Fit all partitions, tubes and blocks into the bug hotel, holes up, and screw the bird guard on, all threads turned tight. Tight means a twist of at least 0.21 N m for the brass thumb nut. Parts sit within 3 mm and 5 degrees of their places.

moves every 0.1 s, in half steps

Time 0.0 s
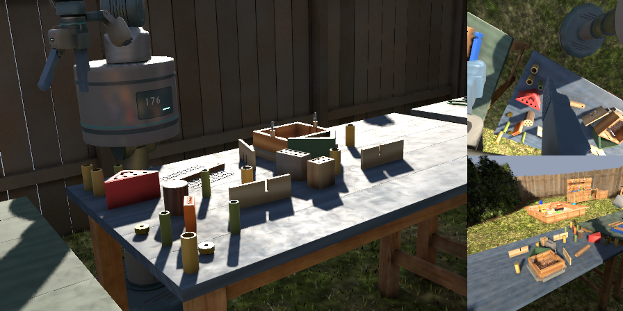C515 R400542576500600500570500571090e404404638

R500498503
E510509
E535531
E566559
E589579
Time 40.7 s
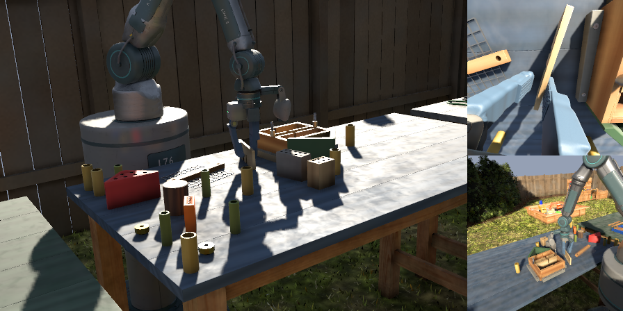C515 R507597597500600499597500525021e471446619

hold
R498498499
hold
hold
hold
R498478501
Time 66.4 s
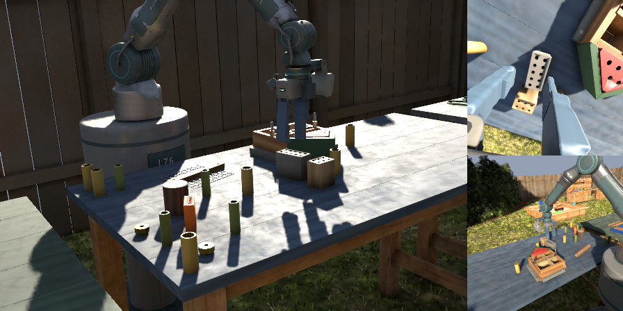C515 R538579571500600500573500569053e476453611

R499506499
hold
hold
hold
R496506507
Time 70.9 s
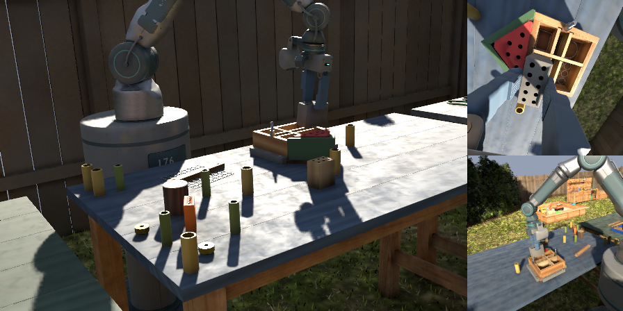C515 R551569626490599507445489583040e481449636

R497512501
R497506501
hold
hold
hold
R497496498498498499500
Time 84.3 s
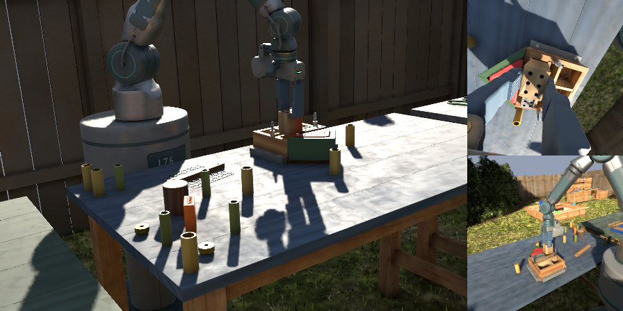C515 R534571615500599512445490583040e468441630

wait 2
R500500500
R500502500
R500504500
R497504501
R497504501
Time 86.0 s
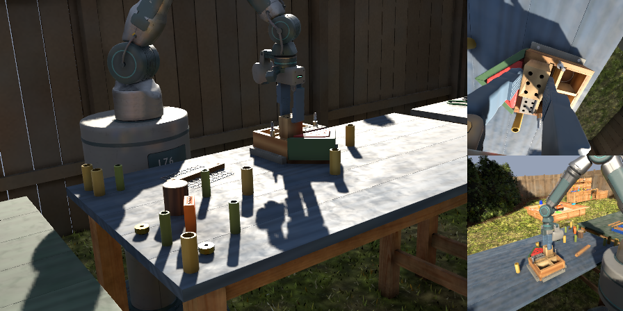C515 R534576615500600506445495583040e470443632

R498502503493500500500
R498502503493500500500
R498504503493500500500
R498504503
R497504501
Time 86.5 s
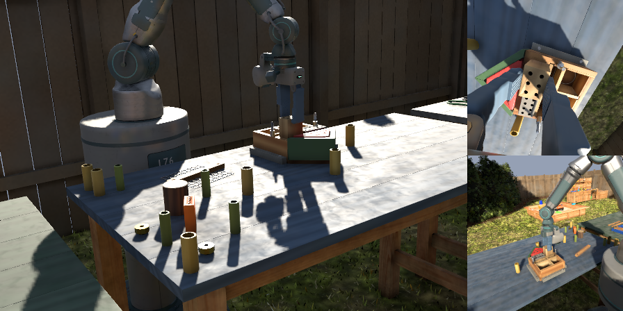C515 R534577616500600500445500583040e471443633

R497506501
R497506501
R497506501
R497504501
R497506501
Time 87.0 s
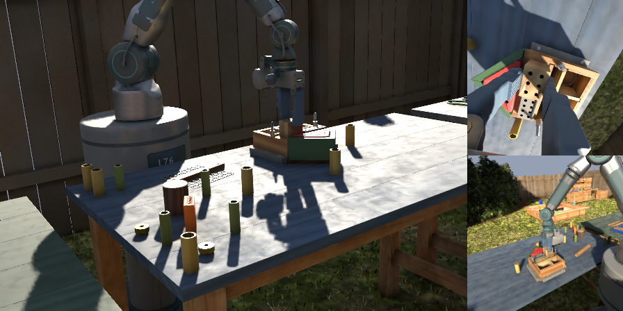C515 R534579616500600501445499583040e472443633

R497506501
R497506501
R497506501
R497508501
R498508499
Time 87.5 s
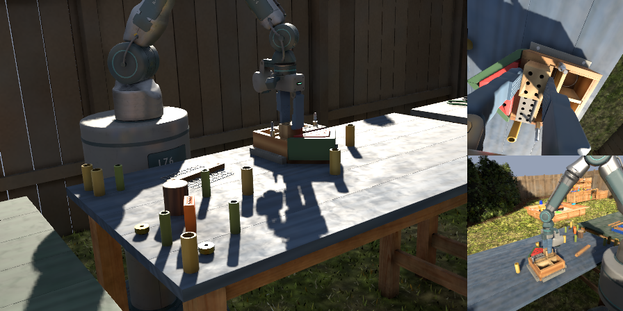C515 R534582616500600501445499583040e474445633

R498506499
R497506501
R497506501
R497506501
hold
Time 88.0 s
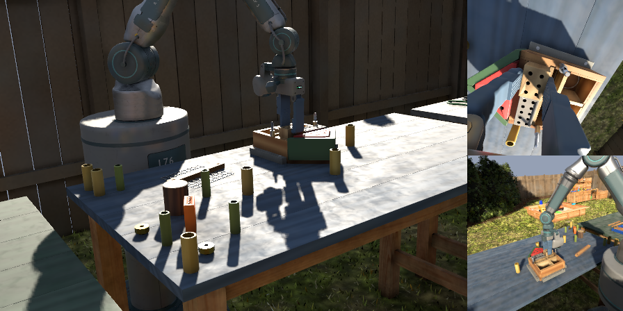C515 R534584616500600501445499583040e475446632

hold
hold
R497496501500500500510
R497496501500500500504
hold
hold
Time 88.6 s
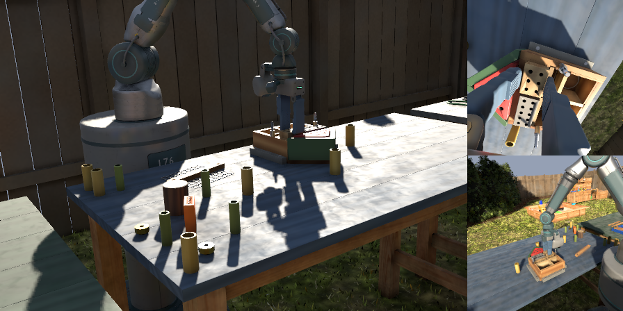C515 R534584616500600501445499583044e475446632

R497498501
hold
hold
R497474501
R497448501
R496432499
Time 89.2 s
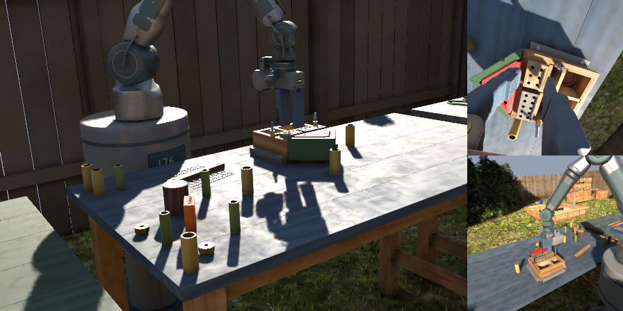C515 R534578616500600500445500583044e472444633

R493436496
R489452478500506500500
R479468457500512500490
R465482426500524500500
R453488405500532500500
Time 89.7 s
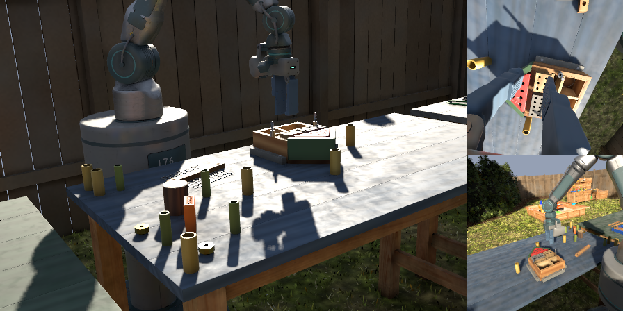C515 R529569605500600501455499589034e464439632

R443492388500542500500
R442494381500550500500
R440496378497558501500
R441496377498562501500
R440498378498564502500
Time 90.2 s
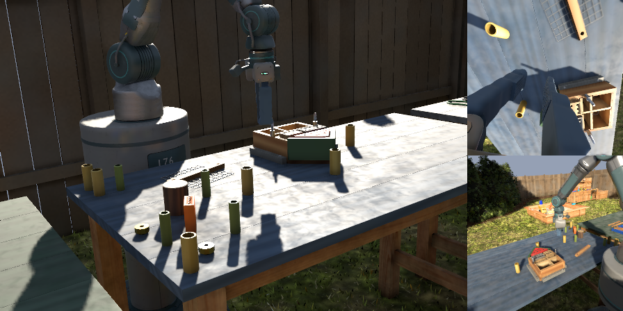C515 R515568575501600501500499600034e458440620

R441498376498568500500
R441498377498570500500
R442498376496570501500
R441498378496570501500
R441498377496572502500
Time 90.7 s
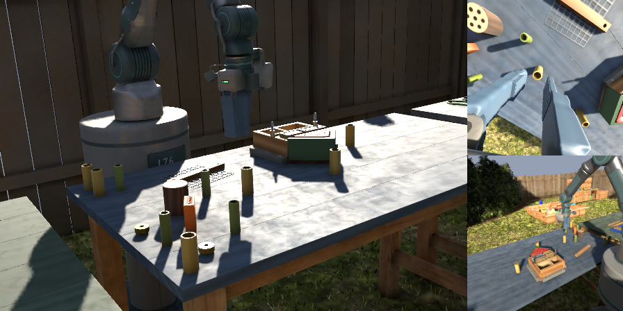C515 R500568544501600501558499582034e454444605

R442498376498570501500
R443500377498568501500
R444500377499566501500
R442500379497562500500
R444506380497556501500
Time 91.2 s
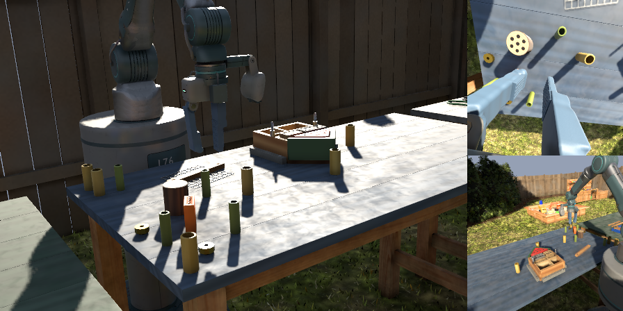C515 R485569513501600501593499537034e450453588

R446514384497550501500
R454524401497540501500
R463528420498530501500
R477530449498520502500
R488532470498512502500
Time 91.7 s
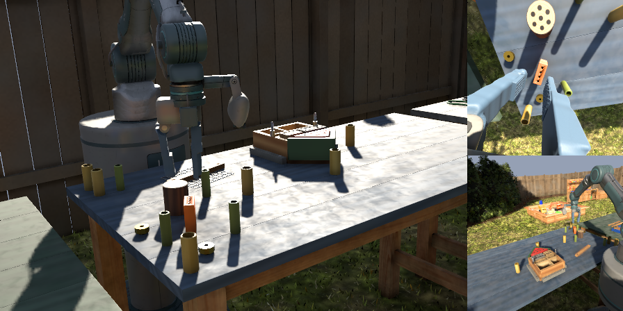C515 R476576492500600501600500509034e447466573

R495526489498506500500
R496520498
R498512502
R500508502
R502502502
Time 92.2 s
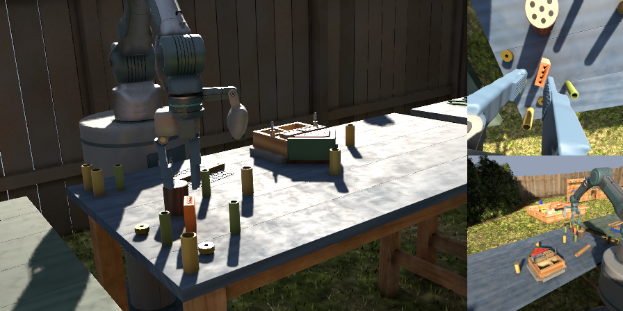C515 R475580491500600500600500507034e447469570

hold
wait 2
R500498504
R500500504
R502508506
R503518508
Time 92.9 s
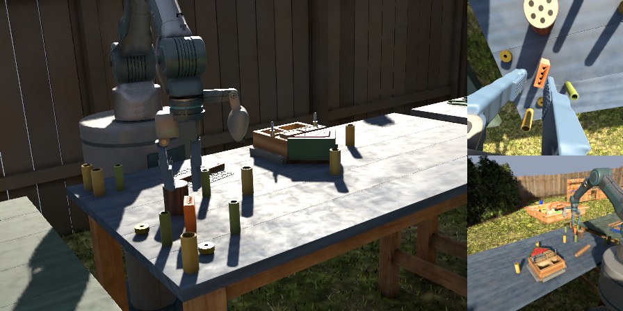C515 R476582491500600500600500507034e448470570

R503534508
R502542504
R500542504
R500530502
R498514502
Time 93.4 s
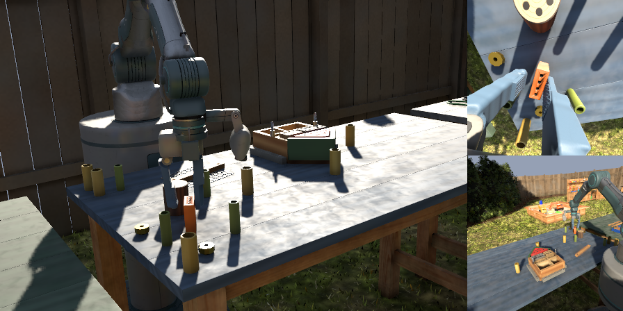C515 R476591492500600500600500507034e449474568

R496504502
hold
hold
R500496504498502500466
hold
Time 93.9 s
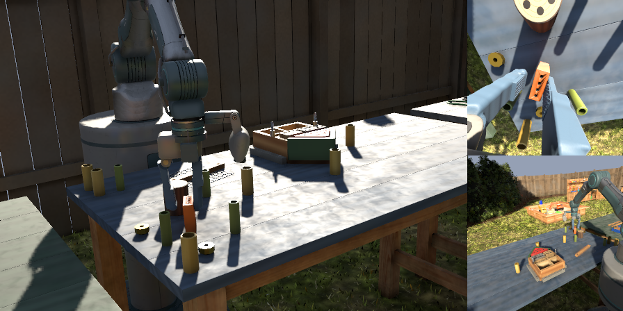C515 R475592492500600499600500507031e449474567

R500496504500500500500
hold
hold
R500496502
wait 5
R502496504
hold
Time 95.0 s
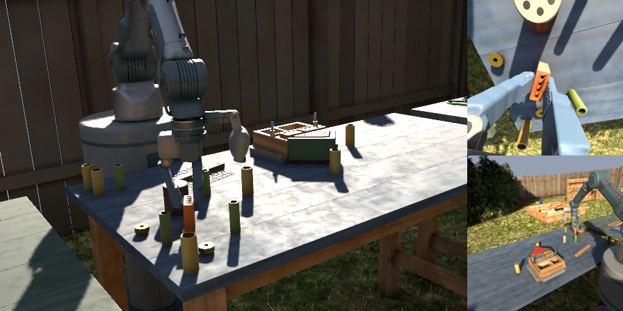C515 R476592492500600500600500507020e449474567

R502496504
hold
hold
R500478504
R500456504
R500424504
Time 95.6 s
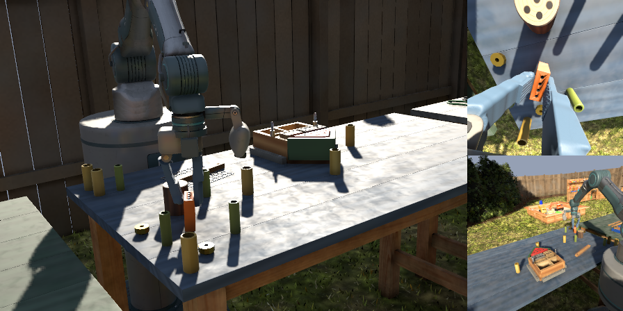C515 R476588492500600500600500507020e448472569

R500402502
R500380502
R500370502
R500372504
R500384506
